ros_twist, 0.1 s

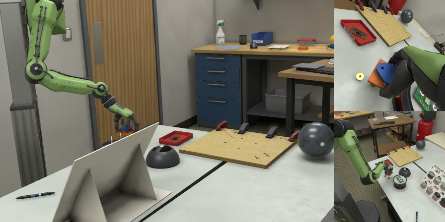R 349 -340 848, 0 0 -100, 91 -41 0, 65, tips 15 7 124, 24 87 125, 6 87 125, -10 42 56. Base. Camera 133 -2298 1446, 20 95 -25, 97 -22 -5

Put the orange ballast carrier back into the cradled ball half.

twist: {linear: {x: -0.063, y: -0.142, z: 0.127}, angular: {x: -0.05, y: -0.01, z: -0.42}}
gripper: {position: 0.050}
thumb: {thumb_x: 0.000, thumb_y: 0.000, thumb_z: 0.000}
index: {index_x: 0.000, index_y: 0.000, index_z: 0.000}
middle: {middle_x: 0.000, middle_y: 0.000, middle_z: 0.000}
ring: {ring_x: 0.000, ring_y: 0.000, ring_z: 0.000}
cmd_vel: {linear: {x: 0.000, y: 0.000}, angular: {z: 0.00}}
